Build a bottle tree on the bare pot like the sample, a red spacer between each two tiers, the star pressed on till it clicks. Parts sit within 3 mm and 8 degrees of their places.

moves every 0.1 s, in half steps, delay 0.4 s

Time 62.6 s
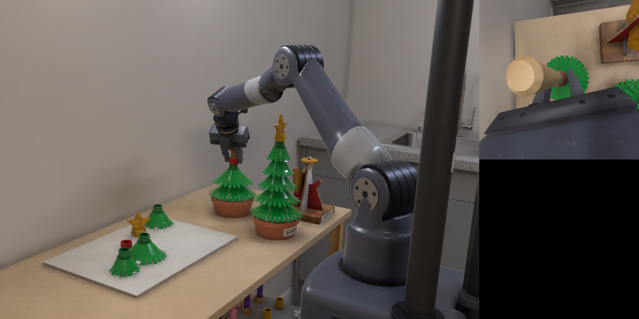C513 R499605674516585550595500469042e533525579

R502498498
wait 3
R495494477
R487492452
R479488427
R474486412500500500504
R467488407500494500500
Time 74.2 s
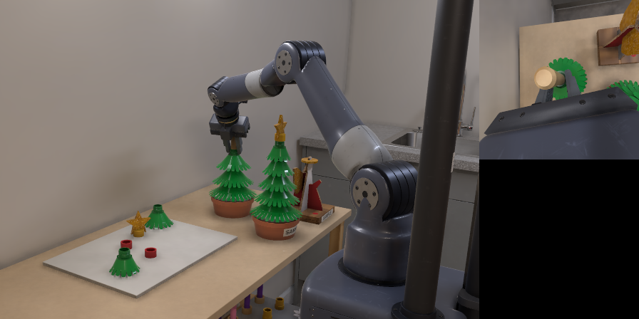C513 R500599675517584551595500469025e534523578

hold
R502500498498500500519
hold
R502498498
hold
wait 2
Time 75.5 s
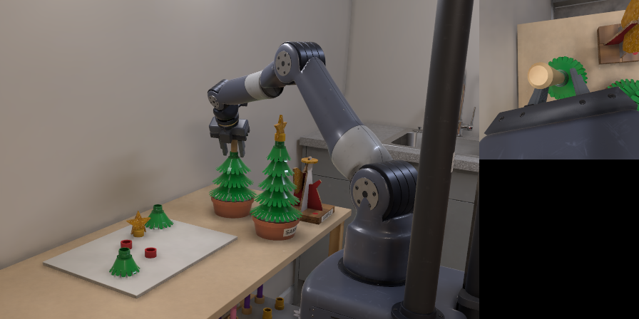C513 R498599671516585550595500469044e534520575

R449512417500476500500
R442518417500468500500
R436520416498466500500
R431522413498466500500
R432524415500466500500
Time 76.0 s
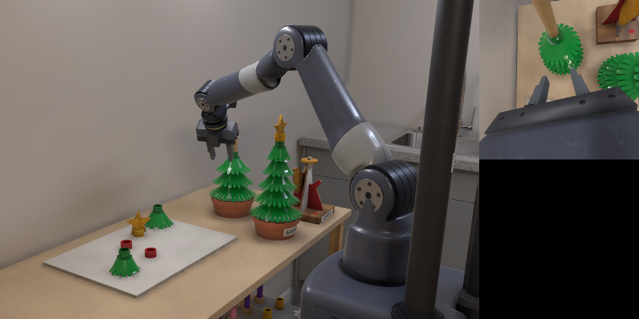C513 R488599649512585552597500477044e532512562

R434524414500466500500
R434522414498468500500
R431522413498466502500
R431526411500466502500
R433524412500466500500
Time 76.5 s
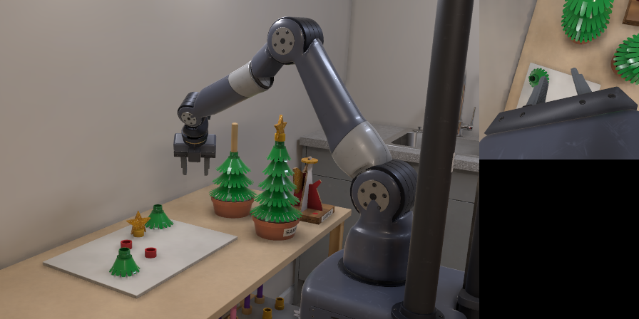C513 R468605627496585553600499509048e527509553

R436524414498466500500
R437524420498466500500
R444528435500468500500
R454536451500472502500
R460554470498482502500
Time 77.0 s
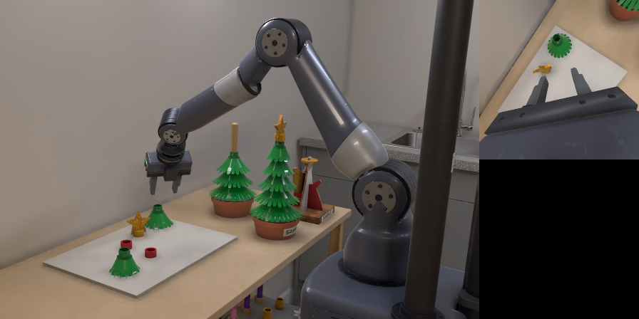C513 R449612603479585549592500539048e520511544

R464570484
R475564497
R486546503
R497526505
R501514504
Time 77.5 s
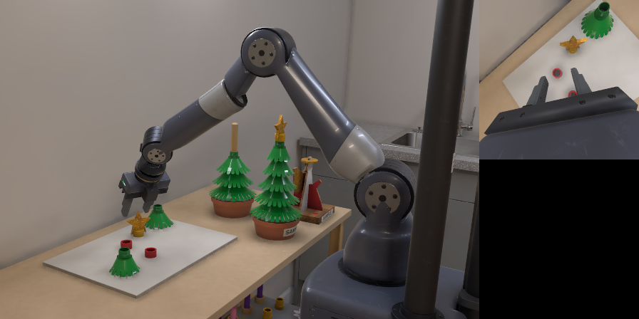C513 R434624590468585543580500560048e510520543

hold
R502500502
hold
hold
hold
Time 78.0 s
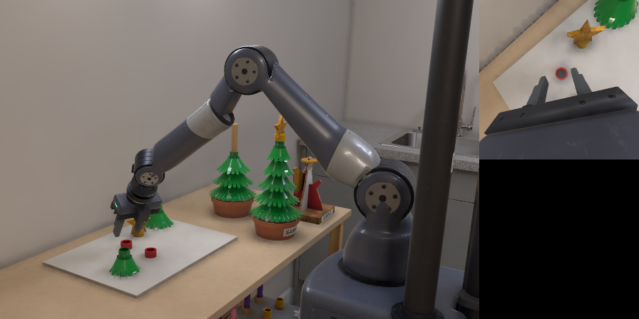C513 R431634590468585543580500560048e506525544

hold
hold
R502498502
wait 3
R499512504
R498526509
R496534511
R496532509
R497526507
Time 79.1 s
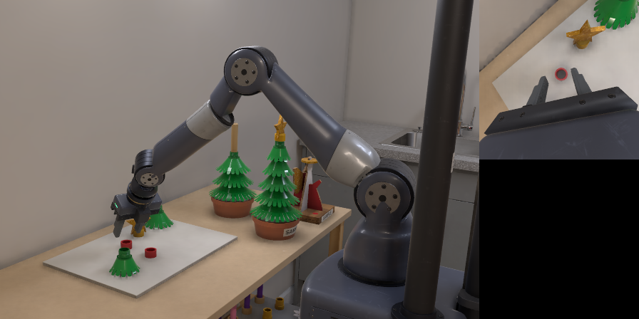C513 R431635591468585543580500560048e505526544

R499516506
R501508504
hold
hold
R502498500500500500460
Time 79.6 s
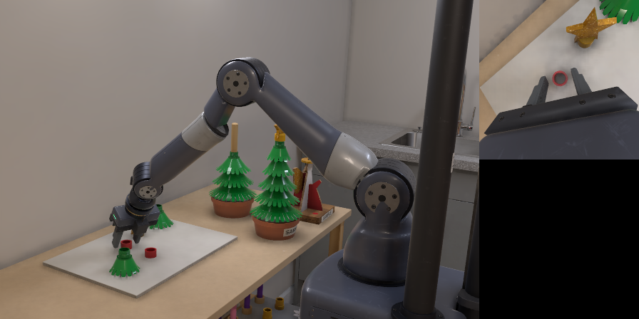C513 R430643593468585543580500560048e502532547

R502498500500500500460
R502498500500500500460
R502498500500500500464
hold
hold
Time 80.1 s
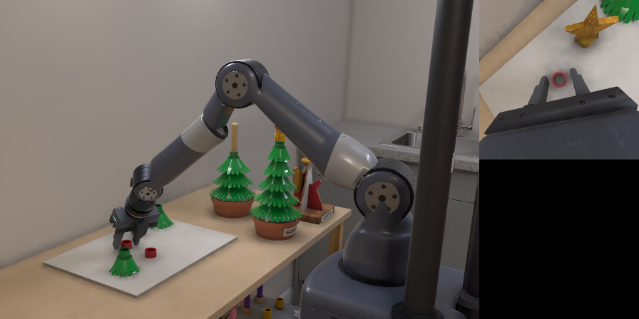C513 R429643593468585543580500560036e502532547

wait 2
R502476500
R502450502
R505426503
R508412508
R517402519
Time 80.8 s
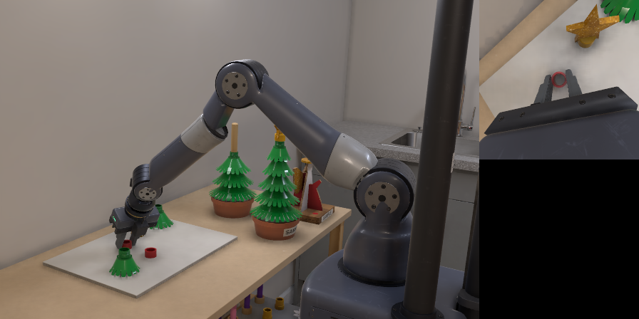C513 R429641593468585543580500560028e502531547

R527404529500502500500
R535420539500514500500
R542436548500526500500
R548446559500530500500
R559446571500530500500
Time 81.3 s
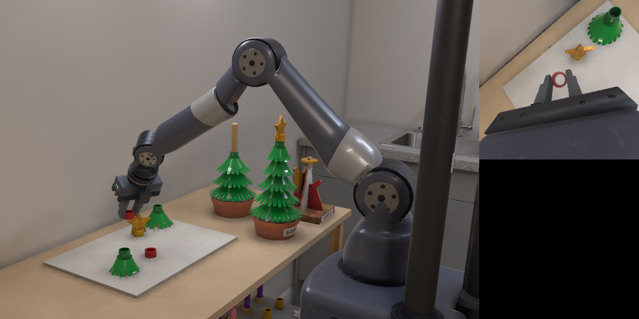C513 R433618597468585543581500559028e513518545

R564446574500530500500
R564446574502530500500
R564448574502530498500
R564448574500528498500
R564448574500528500500
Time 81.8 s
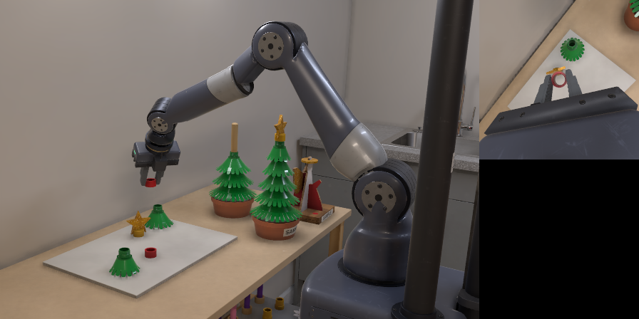C513 R447602613480585549593501536028e522511548

R564446574502528500500
R564446574502530500500
R564448574500530500500
R564448574500528500500
R563448572502528500500
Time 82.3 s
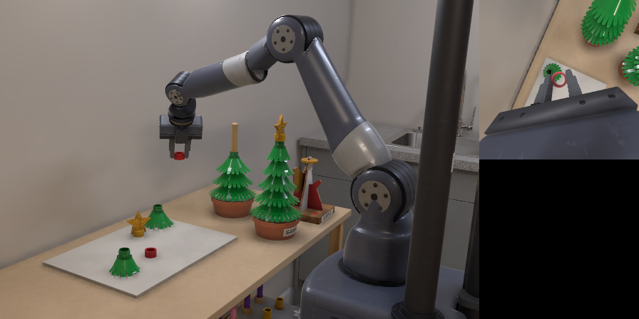C513 R465588633495585553600500510028e529508554

R563448572502530500500
R561452570500530500500
R558462567500524500500
R554470566502516500500
R552480568
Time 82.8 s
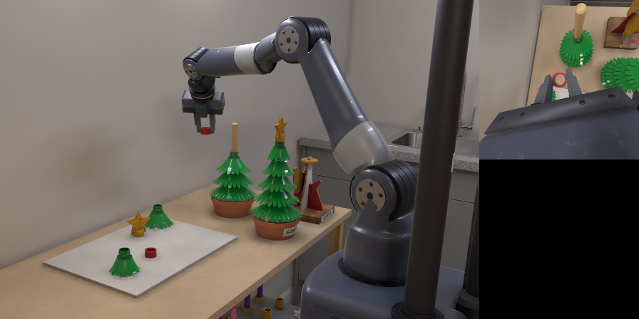C513 R482574653509585552598500482028e534510562

R550490567500502500500
R536504549
R520516526
R510516510
R504512501
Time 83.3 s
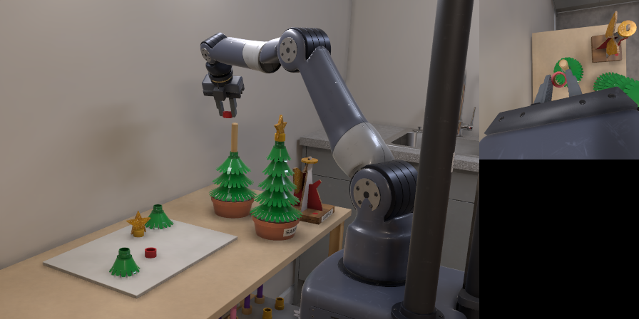C513 R497568671516585550595500469028e536516573

hold
hold
hold
hold
hold
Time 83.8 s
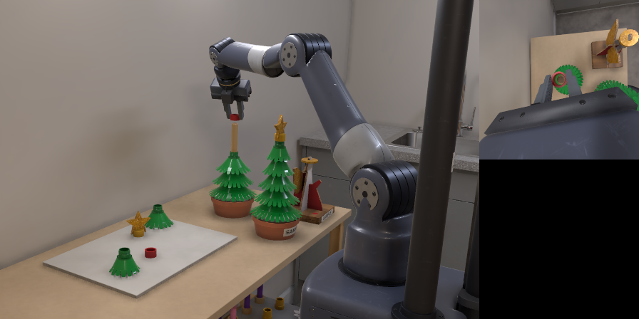C513 R500571675516585550595500469028e537518575

R502498498
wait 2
R502504498
R502510498
R502516498
R502522498
R502534498
R502548498
R502560498
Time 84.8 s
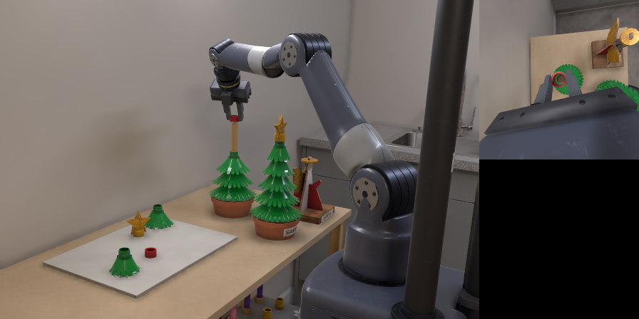C513 R499573675516585550595500469028e536518575

R502566498500500500500
R502562498
R501548496
R501530496
R500520498
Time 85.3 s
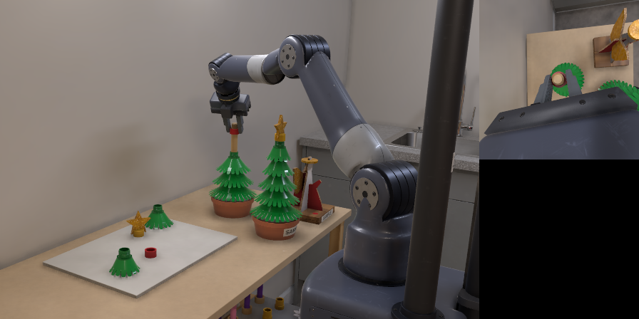C513 R500585675516585550595500469028e535520576

hold
hold
hold
R501498496500500500516
hold
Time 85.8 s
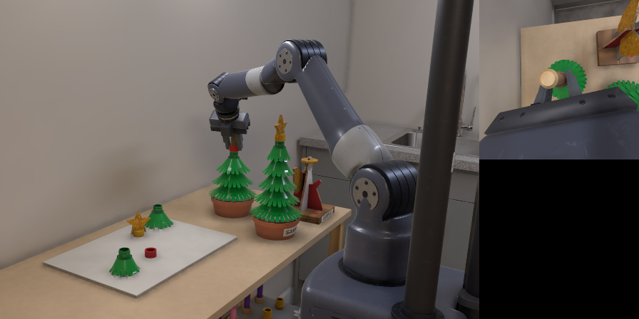C513 R500596675517585551595500469028e534522578

R502498498
R502498500
hold
hold
R497496478
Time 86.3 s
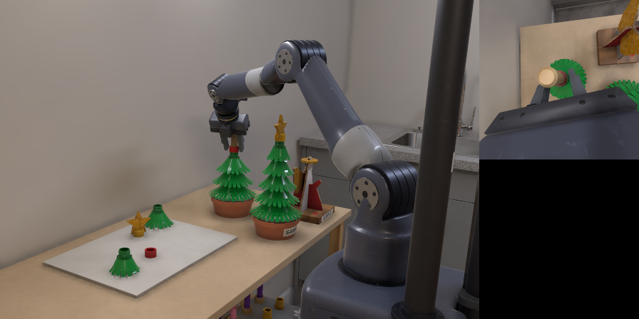C513 R499596674516585551595500469044e534522577

R488492458
R479486435
R472488422500500500504
R460494421498494500500
R450504431498486500500
R442512443496478499500
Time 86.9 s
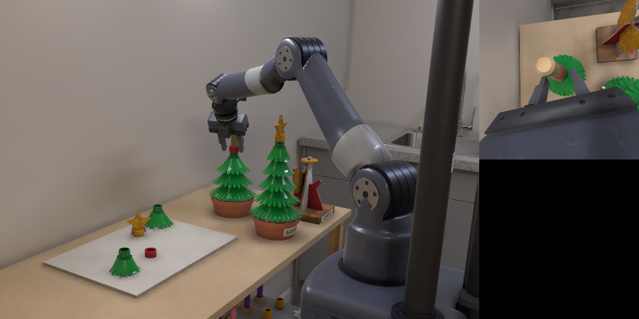C513 R497595669516585551595500469044e534517573

R435516449494470499500
R428522453494466501500
R422524452496464501500
R417526451496464501500
R420524452494464501500
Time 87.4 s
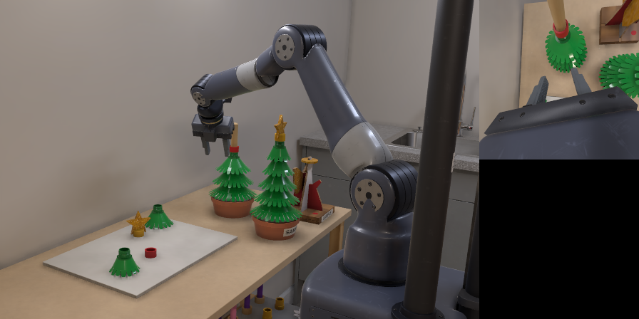C513 R483596651510586551598499482048e530513564

R427524459494464501500
R435528465494466499500
R442534472496470501500
R451544480496476501500
R459558493498486500500
